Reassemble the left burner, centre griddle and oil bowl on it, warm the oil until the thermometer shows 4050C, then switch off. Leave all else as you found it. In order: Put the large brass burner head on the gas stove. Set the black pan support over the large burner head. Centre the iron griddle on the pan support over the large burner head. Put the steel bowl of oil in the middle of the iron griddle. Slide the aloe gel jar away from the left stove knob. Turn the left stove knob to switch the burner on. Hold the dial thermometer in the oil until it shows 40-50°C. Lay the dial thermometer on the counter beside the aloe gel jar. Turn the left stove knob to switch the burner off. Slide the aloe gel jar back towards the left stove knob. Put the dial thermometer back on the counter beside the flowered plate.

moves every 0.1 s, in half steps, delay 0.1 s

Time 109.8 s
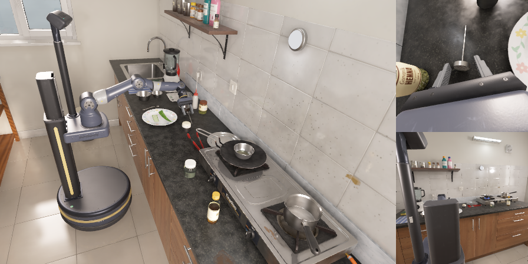C531 R502725685535570438413500452058e406669688

R498498498
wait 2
R498498498502500500460
R498498498502500500460
R498498498500500500460
R498500500500500500460
R498500500500500500490
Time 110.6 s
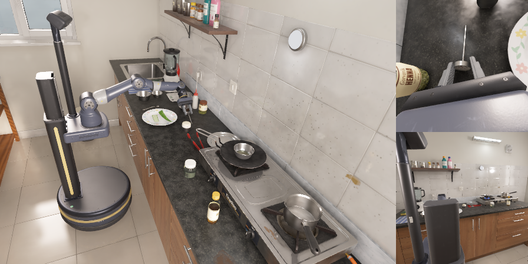C531 R502725685534571438413500452038e406669688

R498500500500500500490
R498500500500500500490
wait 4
R492474497
R484446498502498500500
R470426510504492501500
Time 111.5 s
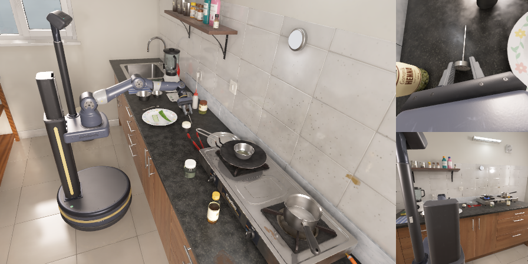C531 R501722685534571438413500451037e404664687

R456428524506486503500
R443432542510478503500
R434438553514470504500
R429444556514468504500
R429444560514468504500
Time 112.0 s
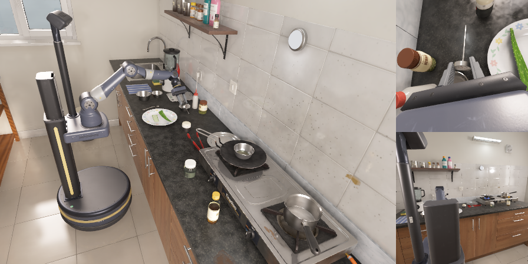C531 R487704695544576452424503435037e387637685

R428444562513466506500
R427444560515466506500
R427444560515468506500
R427442560514468504500
R427442560514468504500
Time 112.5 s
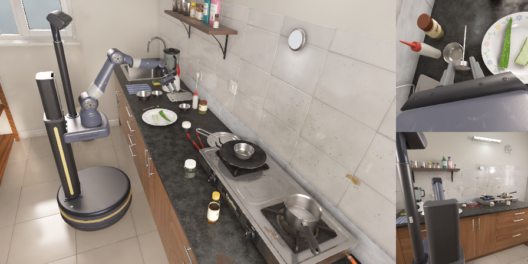C531 R469691710551582475445509417037e371623681

R427444560514468504500
R427444560513468506500
R427442560513466506500
R427444560514466504500
R425442560516468504500
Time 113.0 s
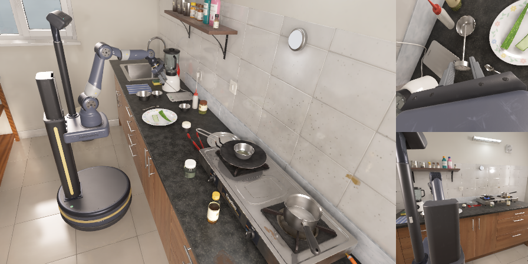C531 R449676727552586501472518406037e354614675

R422442561515468506500
R427446556513468506500
R441454546510474503500
R457466534508482503500
R477482517506490501500
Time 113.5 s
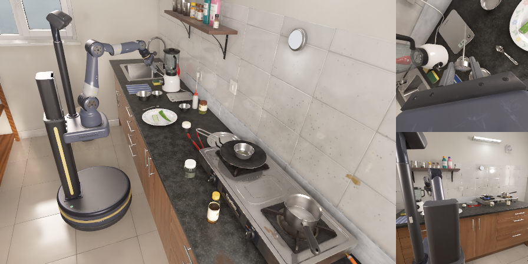C531 R429661743544586527500530404037e342609669

hold
R500500498
hold
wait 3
R502500498
hold
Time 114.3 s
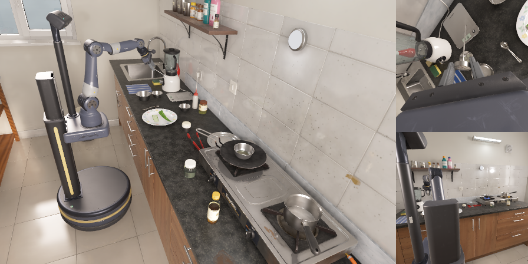C531 R427660745543585530503531405037e342609669

hold
hold
hold
B500498500
B500494500
B499489500
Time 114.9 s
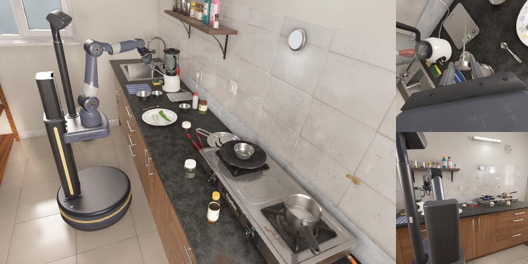C531 R428660744543585529503531405037e343609668

B499484500
B499480499
B499476499
B499471500
B499467500
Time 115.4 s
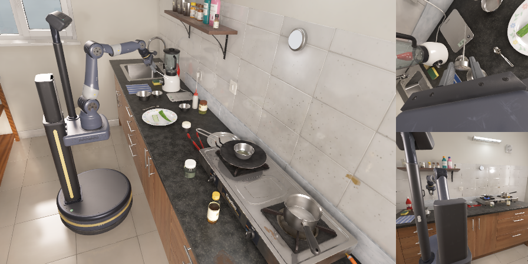C531 R432660733543585529503531405037e347609657

B499463499
B498459499
B498456499
B498452499
B498448499
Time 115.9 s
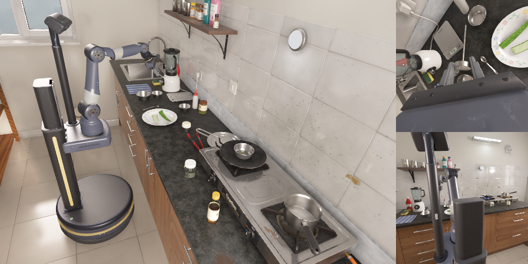C531 R441660711543585529503531405037e356609635

R501498494 B498446499
B497442499
B497438499
B497436499
B497433499
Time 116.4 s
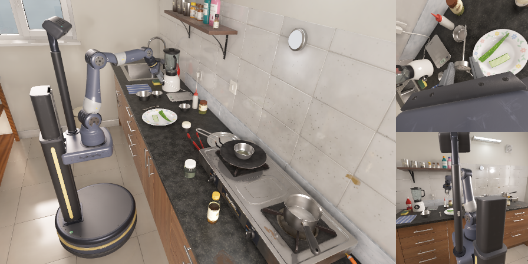C531 R453660681543585529502531405037e367609606

B497432499
B497430499
B497428499
B497428498
B497426498
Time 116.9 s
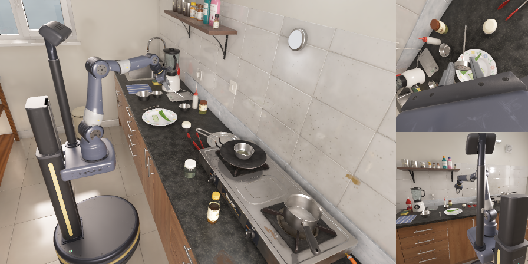C531 R467660644543585529502531405037e381609570

B497425499
B497424499
B497425499
B497425498
B497424498
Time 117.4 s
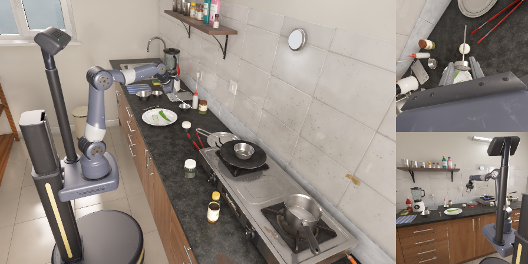C531 R481660610544585529501531405037e393609539

B497425499
B497427499
B496428499
B496430499
B497431499
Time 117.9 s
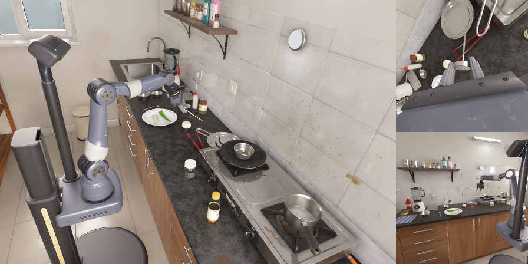C531 R497660567544585529501531405037e410609494

B498431498
B497435498
B497437499
B497439499
B498442499
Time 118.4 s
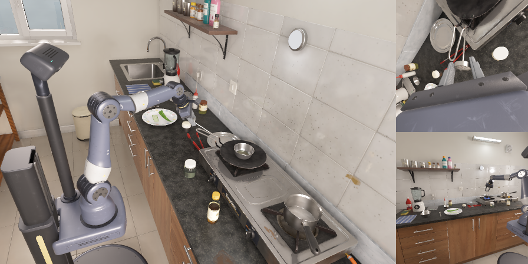C531 R510660533544585528500531405037e422609460

B498446499
B498449499
B498453499
B498456499
B498460500
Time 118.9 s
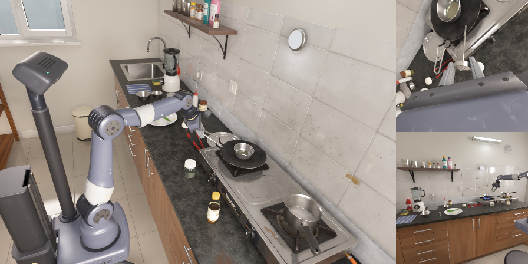C531 R519660507544585528500531405037e432609435

B498463500
B499467499
B499472499
B499476500
B499481500
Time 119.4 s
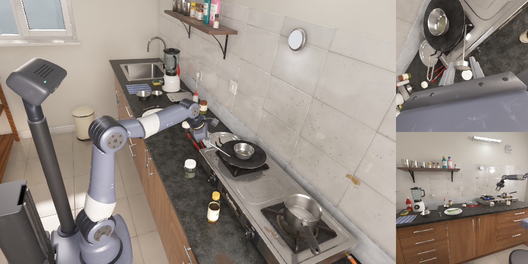C531 R525660491544585528500531405037e438609418

B500485500
B500489500
B500494500
hold
hold
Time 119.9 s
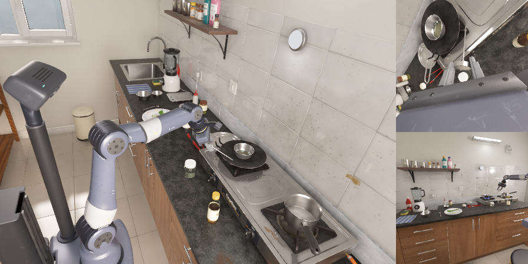C531 R527660486544585528500531405037e439609414

hold
hold
R518502522502494500500
R537508550506486501500
R552514574508480503500
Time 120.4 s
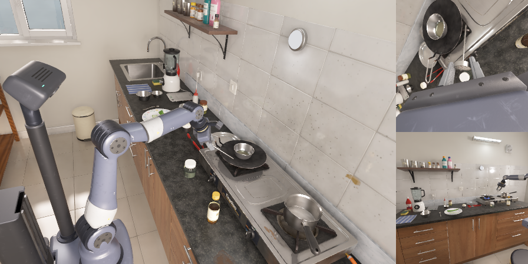C531 R531661492542585531504533406037e444611418

R557512583510476503500
R561514587512476501500
R561514585512476501500
R547510568508482501500
R533506548506486501500
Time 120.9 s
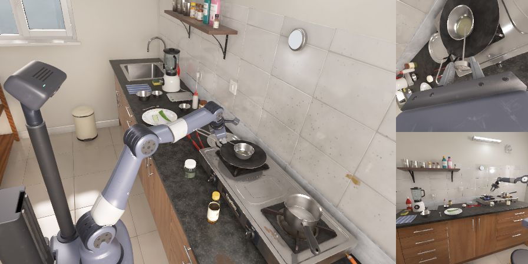C531 R545664513532583545522540411037e460621431

R515500524
R505498507502498500500
hold
hold
hold
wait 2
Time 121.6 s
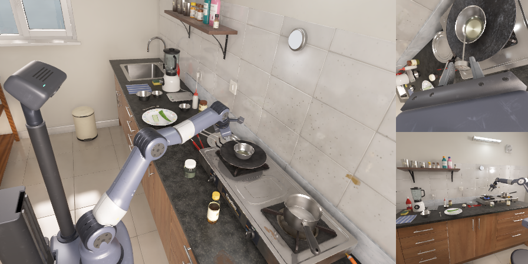C531 R549665518530582548525542413037e467627436

R496496496
hold
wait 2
R504512498500500502500
R512526501500500504500
R516534502499500506500
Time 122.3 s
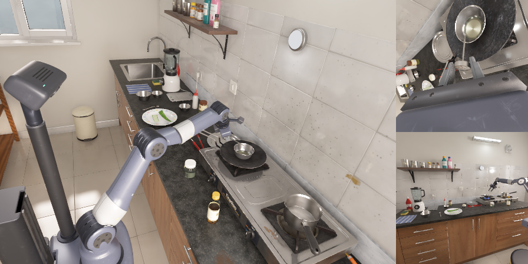C531 R549667518529583548525542413037e469629437

R516532500499500506500
R516534500499500506500
R516534502499500506500
R514530502500500504500
R510524501500500504500
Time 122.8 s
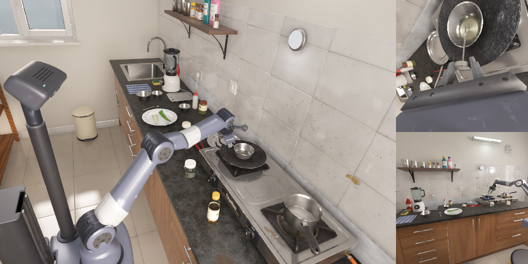C531 R554675520525585547523542412037e474633439

R504510498
hold
R498500496
hold
hold
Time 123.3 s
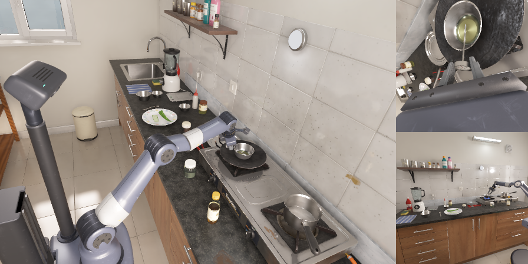C531 R555679520523585547522543412037e476636440

hold
hold
hold
hold
hold
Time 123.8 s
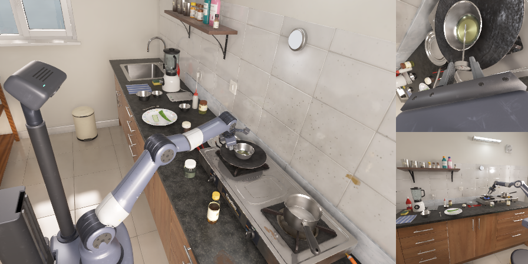C531 R555679520523585547522543412037e476636440

hold
hold
hold
hold
hold
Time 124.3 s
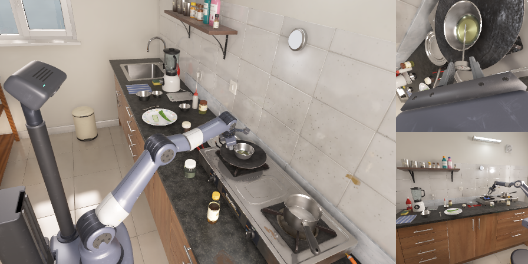C531 R555679520523585547522543412037e476636440

hold
hold
hold
hold
hold
